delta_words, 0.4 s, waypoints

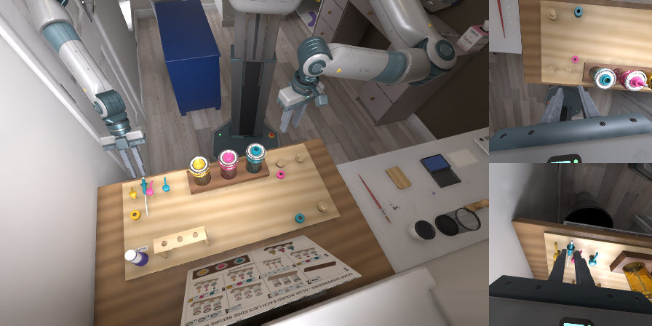R -351 749 374, 14 88 -46, 96 0 29, 21. L 186 587 487, 0 100 1, -87 1 -49, 37. Base. Camera 1656, 5 87 49, 100 -5 0

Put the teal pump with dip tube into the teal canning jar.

R right 4 down 43 near 13 tipnear 2 tipright 1 L right 0
